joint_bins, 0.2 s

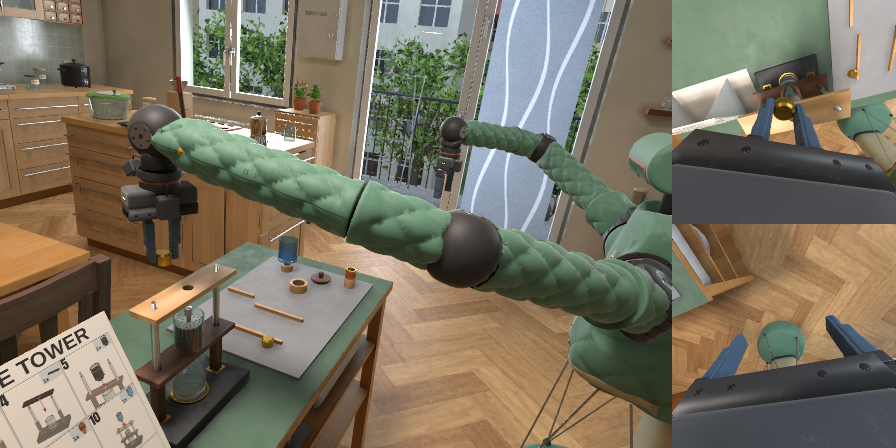R joints 115 49 -94 115 -69 97 -114, 658 -186 260, 0 0 -100, 0 -100 0, 110. L joints 123 54 -120 42 105 -102 143, 843 823 310, 0 0 -100, -37 -93 0, 27. Torso joints 451. Base. Camera 245 1307 660, 45 -82 -35, -86 -51 10

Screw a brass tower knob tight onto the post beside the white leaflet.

128 128 128 128 128 128 128 255 134 136 125 127 124 125 162 35 128 128 128 128
